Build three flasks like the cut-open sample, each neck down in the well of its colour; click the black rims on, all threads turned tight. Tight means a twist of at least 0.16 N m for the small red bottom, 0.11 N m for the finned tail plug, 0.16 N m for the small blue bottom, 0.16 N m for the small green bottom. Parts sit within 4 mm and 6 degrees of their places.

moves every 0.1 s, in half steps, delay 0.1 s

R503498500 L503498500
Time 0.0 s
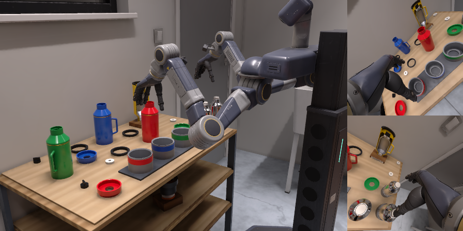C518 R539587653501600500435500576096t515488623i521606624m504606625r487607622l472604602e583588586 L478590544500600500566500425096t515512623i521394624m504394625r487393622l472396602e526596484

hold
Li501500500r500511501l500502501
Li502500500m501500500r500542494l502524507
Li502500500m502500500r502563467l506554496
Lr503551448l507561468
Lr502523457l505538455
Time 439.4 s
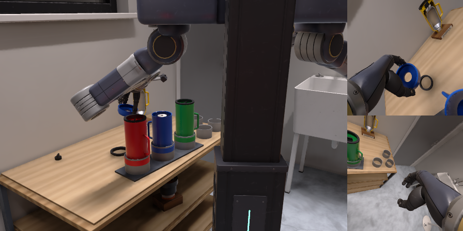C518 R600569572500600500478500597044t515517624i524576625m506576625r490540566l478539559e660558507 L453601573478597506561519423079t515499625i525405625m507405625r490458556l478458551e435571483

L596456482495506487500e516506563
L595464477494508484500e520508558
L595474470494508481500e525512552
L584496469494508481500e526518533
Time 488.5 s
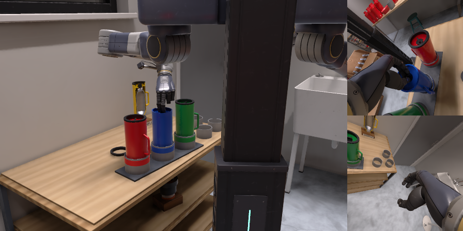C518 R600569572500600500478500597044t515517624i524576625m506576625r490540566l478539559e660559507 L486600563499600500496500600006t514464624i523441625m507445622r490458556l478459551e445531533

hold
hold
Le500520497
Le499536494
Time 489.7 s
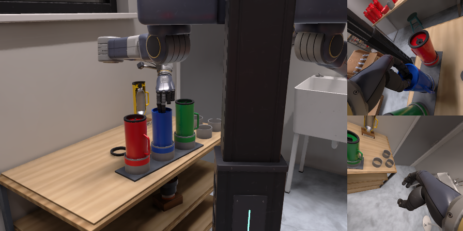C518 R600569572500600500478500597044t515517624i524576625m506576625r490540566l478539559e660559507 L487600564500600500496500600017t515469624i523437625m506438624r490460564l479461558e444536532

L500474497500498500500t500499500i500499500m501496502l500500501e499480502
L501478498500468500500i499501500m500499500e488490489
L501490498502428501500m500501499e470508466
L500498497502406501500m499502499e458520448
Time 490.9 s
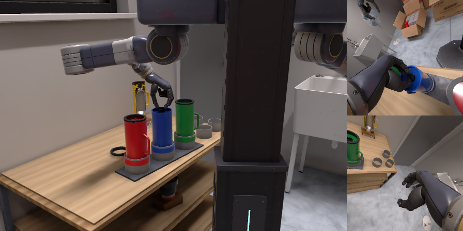C518 R600569572500600500478500597044t515517624i524576625m506576625r490540566l478539559e660559507 L486596563498600500401498485020t515471624i524436625m506435625r490460566l479461560e425539498

L501498498500412500500
L501500498500418500500
L504500498500426500500e497496476
L504500498500430500500e505554479
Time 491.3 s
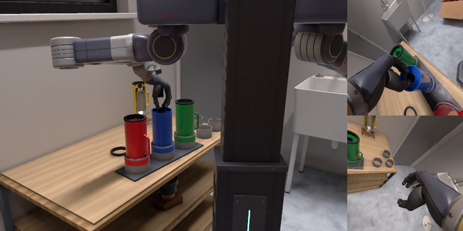C518 R600569572500600500478500597044t515517624i524576625m506576625r490540566l478539559e660559507 L486596563498600500426498433020t515471624i524436625m506435625r490460566l479461560e422533486

L501500498502424501500e518610481
L498498499502416501500e530618502
L497498500502408501500
L499500502500404503500
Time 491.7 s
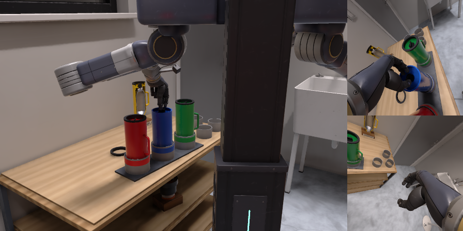C518 R600569572500600500478500597044t515517624i524576625m506576625r490540566l478539559e660559507 L487596563499600499483499401020t515471624i524436625m506435625r490460566l479461560e425551482

L500502500500424503500
L500510500500462503500
L500516497
L498518496
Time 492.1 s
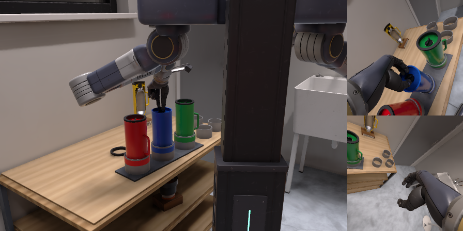C518 R600569573500600500478500597044t515517624i524576625m506576625r490540566l478539559e660559507 L487597564499600500527500404020t515471624i524436625m506435625r490460566l479461560e431562493

L498514496
L500508497
L501502498
hold
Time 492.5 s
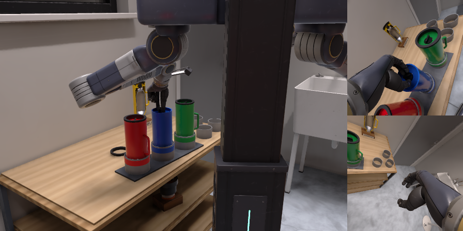C518 R600569572500600500478500597044t515517624i524576625m506576625r490540566l478539559e660559507 L487600563498600499527500404020t515471624i524436625m506435625r490460566l479461560e432563492

hold
Lt500495500i500504500m500505500
hold
Lt500495500i500505500m501500500
Lt500494499i500505500
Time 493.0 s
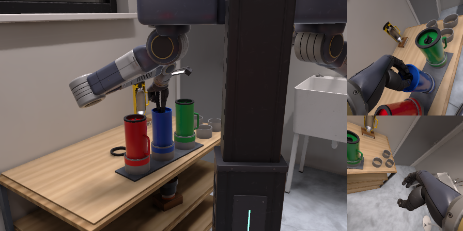C518 R600569572500600500478500597044t515517624i524576625m506576625r490540566l478539559e660559507 L487600563498600499527500404017t515469625i524437625m506437626r490460566l479461560e432563492

Lt500494499i500505500m500499499
Lt500495500i500506500
Lt500499500i499502500m500501500
Lt502480492i497511495m499510496r500500499l500499499
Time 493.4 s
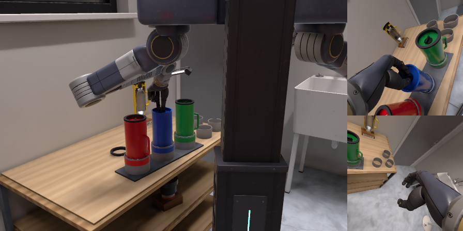C518 R600569572500600500478500597044t515517624i524576625m506576625r490540566l478539559e660559507 L487600564498600500527500404011t515465625i525442626m506436625r490460566l479461560e432563492

Lt505462479i495520490m499519491r500500497l501500497
Lt509451466i494528485m499523487
Lm499518490r500500497l501500497
Lr500500497l501500497
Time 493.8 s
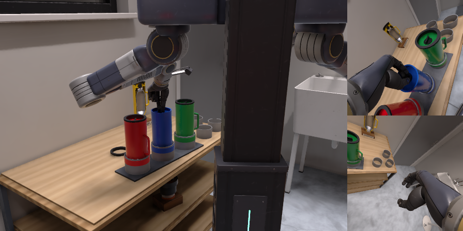C518 R600569572500600500478500597044t515517624i524576625m506576625r490540566l478539559e660559507 L487600563498600500527500404007t514464624i520439626m506444622r490460564l479461558e432563492

L498504499
L500508497r500500497l500500498
L500510497498522499500
L500510497497564498500t511452467i494526486r500499497l500499498e468450448
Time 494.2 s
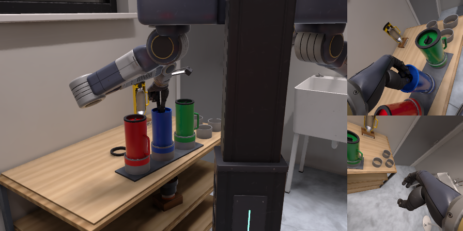C518 R600569572500600500478500597044t515517624i524576625m506576625r490540566l478539559e660559507 L487600564498600500527500404006t512464624i524443626m506444622r490460561l480461555e432563492

L498510496496588499500e459426444
L496510495498588499500e468420462
L495510497498584499500r499499499l500499499e476424485
L494510498497578500500
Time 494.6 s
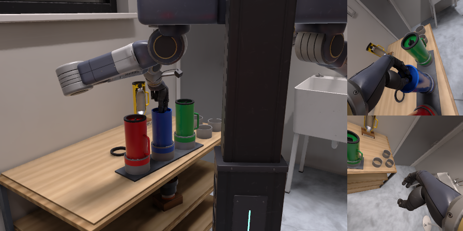C518 R600569572500600500478500597044t515517624i524576625m506576625r490540566l478539559e660559507 L487600563498600499479499402005t510464624i524444625m506444622r491459558l479460552e424549483

L496510499497574500500
L496508499498576499500r500499499l500499499
L496508499498582499500
L496508499498588499500
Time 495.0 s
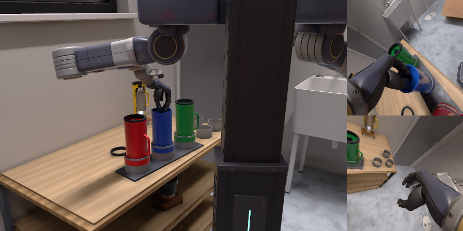C518 R600569572500600500478500597044t515517624i524576625m506576625r490540566l478539559e660559507 L487600563498600499423498436005t510464624i524444625m506444622r490458557l478459552e423541485

L497508500498594499500
L498508499499600502500e522504589
L500508500499602502500e528490599
L499508502498600499500e535490596
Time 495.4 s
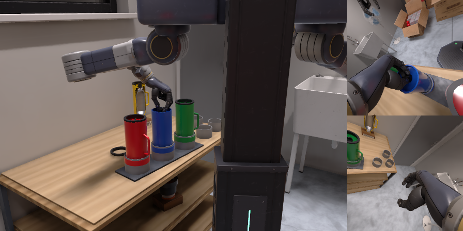C518 R600569572500600500478500597044t515517624i524576625m506576625r490540566l478539559e660559507 L487600563499600499400499491005t510464624i524444625m506444622r490458556l478458551e426544500

L498508499498600499500e542488593
L498508499499602502500e548486591
L500506500499602502500e551484583
L501506498498600499500e554466580
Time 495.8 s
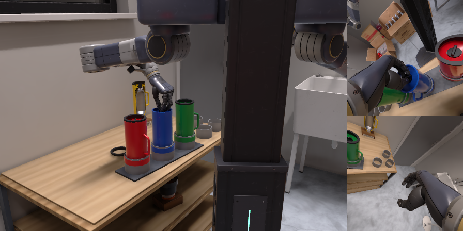C518 R600569572500600500478500597044t515517624i524576625m506576625r490540566l478539559e660559507 L487601563499600499422499563005t510464624i524444625m506444622r490458556l478458551e434541520

L501506498498600499500e554442573
L501506498500592500500e548446556
L501506498500554500500
L501506498499518502500
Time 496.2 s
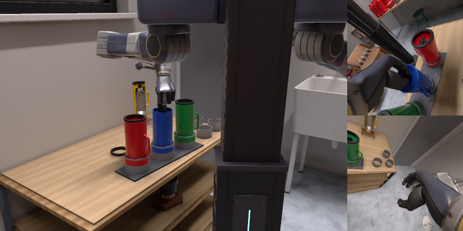C518 R600569572500600500478500597044t515517624i524576625m506576625r490540566l478539559e660558507 L487601563498600500494500600005t510464624i524444625m506444622r490458556l478458551e445531534

hold
L498506499
hold
Le502514501
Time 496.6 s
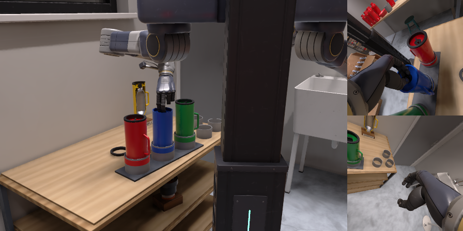C518 R600569572500600500478500597044t515517624i524576625m506576625r490540566l478539559e660558507 L487601563498600500502501600005t510464624i524444625m506444622r490458556l478458551e446530535

Le500532497
Lr500499499e499540494
L501502498t511460477i496519491m499512494r500500501l500501501
L501500498t507483493i498505497m500501500r500501506l501502503e503518500
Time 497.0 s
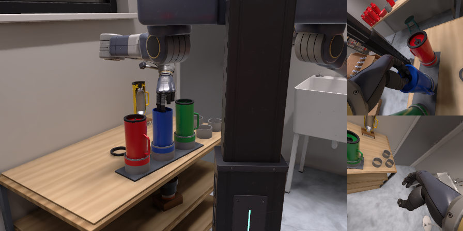C518 R600569572500600500478500597044t515517624i524576625m506576625r490540566l478539559e660559507 L487601563498600499502501600005t510464624i524443625m506444622r490458556l478458551e445535534

Lt506504500i499493500m500494503r500502505l501502507e501516498
Lt505509501i497488502m500493503r500501507l500501504
Lt505511502i499491501m500493503r500501505l500501503
L500498497t501507501i498495500m500493502l500500502
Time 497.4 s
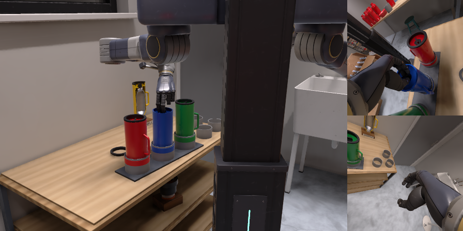C518 R600569572500600500478500597044t515517624i524576625m506576625r490540566l478539559e660559507 L487601563498600499502501600010t514465623i525439625m506440624r490459562l479461556e445537533

L500486497t500502500i499499500m500493502r500500502
L497474498501496498500t499499500m500494502l500500502
L497478498503462500500i500501500m500500501
L500490497502422501500m500503499e470512466
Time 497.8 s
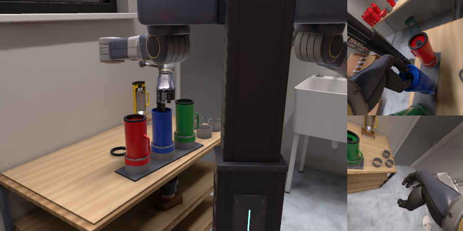C518 R600569572500600500478500597044t515517624i524576625m506576625r490540566l478539559e660559507 L486598564498600500500500600023t515472624i524435625m506433626r490460566l478461559e445536533

L500498497502404501500m500503499e460518449
L498500499503400500500
L500500497503398500500e453522425
L500498497502398501500
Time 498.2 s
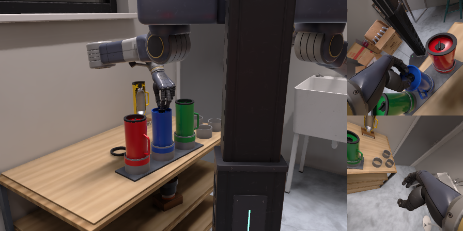C518 R600569572500600500478500597044t515517624i524576625m506576625r490540566l478539559e660559507 L486597564498600500438499578020t515471624i523436625m506435625r490460566l478461559e436540522

L501498496503400500500e461516413
L502500497503400500500
L502500497502400501500e474508413
L501498498502400501500
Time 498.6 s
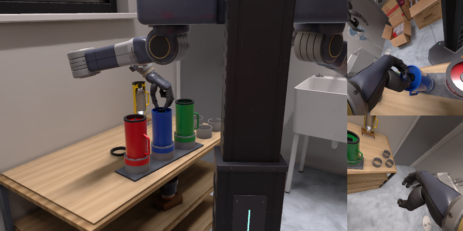C518 R600569572500600500478500597044t515517624i524576625m506576625r490540566l478539559e660559507 L486597563497600500401497512020t515471624i523436625m506435625r490460566l478461559e427544502

L500498497503404500500e483486424
L501500498503410500500
L502500497503414500500e495486459
L502500497503418500500e508536469
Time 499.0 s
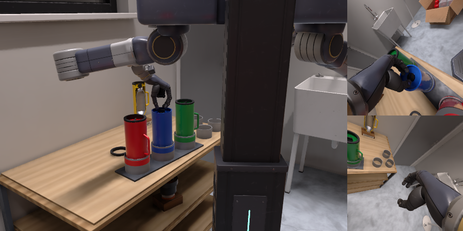C518 R600569572500600500478500597044t515517624i524576625m506576625r490540566l478539559e660559507 L486597563497600499418497442020t515471624i523436625m506435625r490460566l478461559e423541486

L504500498502418501500e525598479
L502498501502412501500e547632496
L497498500502412501500
L497506500502442501500
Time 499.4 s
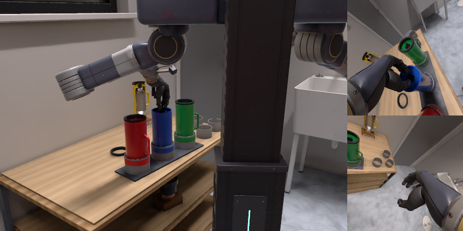C518 R600569572500600500478500597044t515517624i524576625m506576625r490540566l478539559e660558507 L487597563498600499469499405020t515471624i523436625m506435625r490460566l478461559e428558481

L500514500
L500518497
L498518496
hold
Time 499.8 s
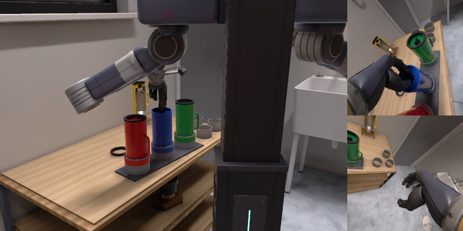C518 R600569572500600500478500597044t515517624i524576625m506576625r490540566l478539559e660559507 L487599564498600500494500400020t515471624i523436625m506435625r490460566l478461559e432565482

L500504497
L501500498
hold
Lt500496500i500503500m500504500
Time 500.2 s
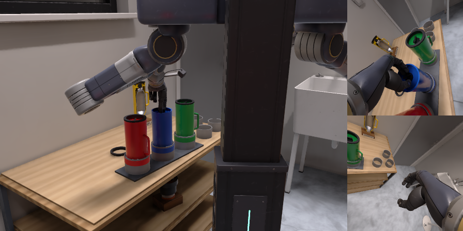C518 R600569572500600500478500597044t515517624i524576625m506576625r490540566l478539559e660559507 L486601563497600499494499400020t515471624i523436625m506435625r490460566l478461559e432566482

Lt500495500i500504500m500505500
Lt500495500i500504500m500505500
Lt500494499i500504500m500501499
Lt500495500i500504500m500500499
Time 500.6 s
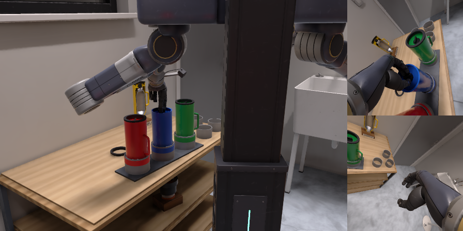C518 R600569572500600500478500597044t515517624i524576625m506576625r490540566l478539559e660559507 L486600563497600499494499400014t515468625i524439625m506438626r490460566l478461559e432566482

Lt500499500i500505500
Li500506500
Li500506500
Li500507499
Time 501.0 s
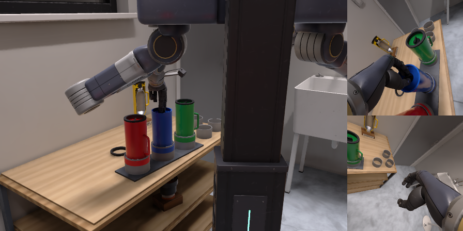C518 R600569572500600500478500597044t515517624i524576625m506576625r490540566l478539559e660559507 L486600564497600500494499400011t515467625i524443626m506438625r490460566l478461559e432566482

Lt501486496i499506497m500505498
Lt504466485i496515492m499514493r500500497l501499498
Lt508451471i494524487m499521489
Lt510450466i493529485m499519489r500500497l501499497
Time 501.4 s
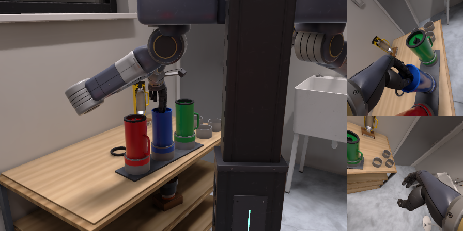C518 R600569572500600500478500597044t515517624i524576625m506576625r490540566l478539559e660559507 L486600564497600500494500400007t514465625i525442626m506443623r490460565l478461559e432566482

Lt510450466m500517490r500500497
L500504497i494529484r500500497l500500498
L500512497r500500497l500500498
L500522497499506502500r500500497l500500498
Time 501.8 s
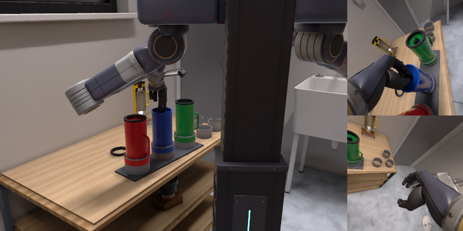C518 R600569572500600500478500597044t515517624i524576625m506576625r490540566l478539559e660559507 L486600564498600500494500400005t514465625i524442626m506446622r490460561l479460556e432566482

L500524497496540502500
L499524494493576500500i493528485r500499497l500499498
L495524497493588500500e470438498
L494524498494588501500e479456512
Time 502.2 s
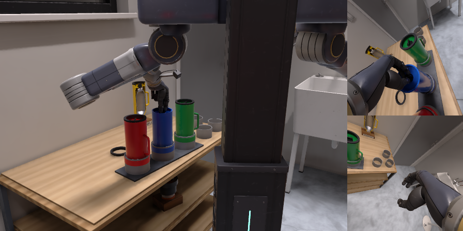C518 R600569572500600500478500597044t515517624i524576625m506576625r490540566l478539559e660559507 L487600563497600501473500404005t513465624i525443626m506446622r490460559l479460554e428559480

L495522497496590502500r499499499l500499498
L495522497496590502500
L495522497496592502500
L495522497496598502500r500498499
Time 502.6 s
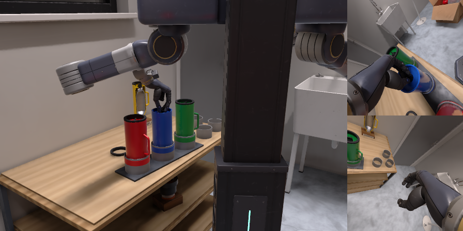C518 R600569572500600500478500597044t515517624i524576625m506576625r490540566l478539559e660559507 L487601564498600500414498448005t513465624i524444626m506447622r490458557l478458551e425551486

L494520498498602503500e518492589
L494520498499602502500e523484595
L494520498499602502500e530482595
L494520501499600502500e539482594
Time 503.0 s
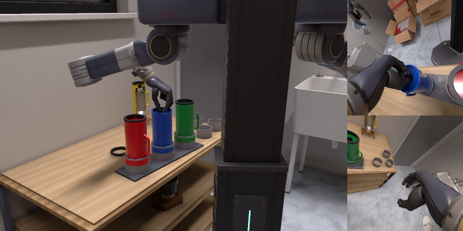C518 R600569572500600500478500597044t515517624i524576625m506576625r490540566l478539559e660559507 L487601563498600499402499521005t513465624i524443626m506447622r490457556l478458551e429549505

L494520501499600502500e545482588
L494520501499602502500e546474580
L496520499499602502500e549454579
L497520500499600502500e549432572
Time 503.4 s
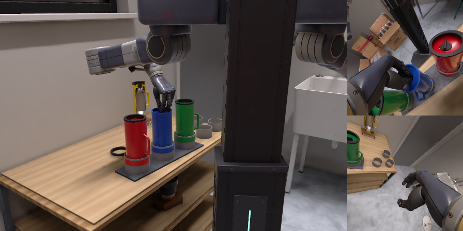C518 R600569572500600500478500597044t515517624i524576625m506576625r490540566l478539559e660559507 L487601563498600499444499583005t513465624i524443626m506447622r490457556l478458551e438543524

L496520502498580499500e544436556
L496520502498542499500
hold
hold
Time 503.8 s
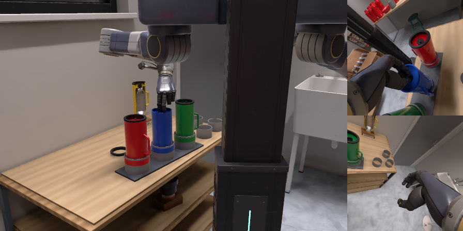C518 R601569572500600500478500597044t515517624i524576625m506576625r490540566l478539559e660559507 L487601563497600499496501600005t513465624i524443626m506446622r490457556l478458551e446530535

hold
Le500524497
Le497536493
Le499540494
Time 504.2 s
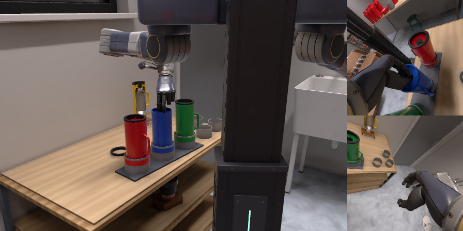C518 R600569572500600500478500597044t515517624i524576625m506576625r490540566l478539559e660559507 L487601563497600500497500600005t513465624i524443626m506446622r490457556l478458551e446531534

L497512500t508456473i495524488m499512493r500501501l500501501e499534494
L497504500t504477490i497510495m500502499r500502503l501501504e497522493
L498500499t502500499i499497499m501492503r500504506l500501505e500512497
Lt502507500i501494499m501490503r500502505l500502505
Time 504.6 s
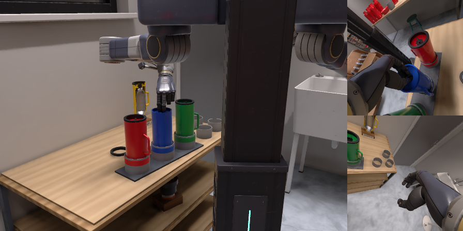C518 R600569572500600500478500597044t515517624i524576625m506576625r490540566l478539559e660559507 L486601563497600499497501600006t513464624i523442626m505446622r490458557l478459552e445537533

Lt502508500i501495499m501490503r500501504l500501503
Lt501507501i501495500m500493502
L498490499i500499500m500494502r500500502l501500502
L497476500t500500501r500500502
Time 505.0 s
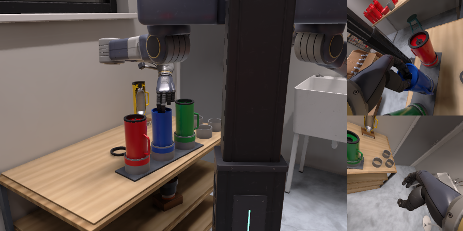C518 R600569572500600500477500597044t515517624i524576625m506576625r490540566l478539559e660559507 L486601563497600499497501600020t516471624i524435625m506436625r490460563l478460557e445537533

L498476499503470500500m500501500r500500502
L501488498503430500500r500500502l500500501e470510466
L500498497503410500500e462516453
L500500497503404500500
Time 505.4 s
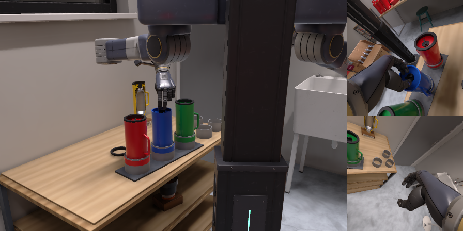C518 R600569572500600500478500597044t515517624i524576625m506576625r490540566l478539559e660559507 L486597564497600500480499598021t515471625i524436625m506434626r490460565l479460558e441537529

L500500497503404500500m500501500e457522433
L500500497502404501500
L501500498503404502500e462518419
L501498498504404501500e465510414
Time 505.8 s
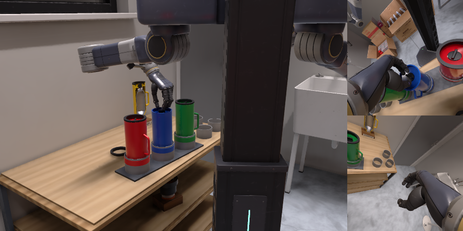C518 R600569572500600500478500597044t515517624i524576625m506576625r490540566l478539559e660559507 L486597564497600500414497551020t516471625i524436625m506435626r490460566l478460559e431542514

L501498496503404500500
L501500496503404500500e477502415
L501500498504406501500
L501498498504408501500
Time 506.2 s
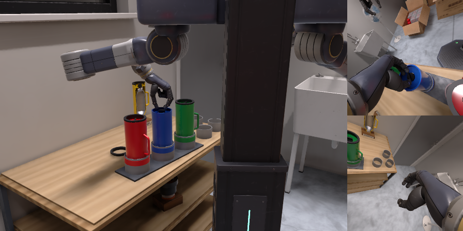C518 R600569572500600500478500597044t515517624i524576625m506576625r490540566l478539559e660559507 L486597564496600500402496480020t516471625i524436625m506436626r490460566l478460559e424543494

L501498498503412500500
L502500497503418500500e500508468
L504502498502420501500e515572476
L503500500502414501500e532610493
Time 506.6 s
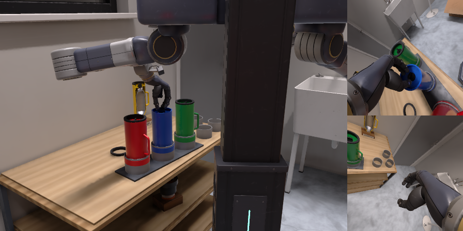C518 R600569572500600500478500597044t515517624i524576625m506576625r490540566l478539559e660559507 L486597563496600500430497428020t516471625i524436625m506436626r490460566l478460559e423542483

L497498500502408501500
L497498500503404502500
L500500500503408502500
L501508498502442501500
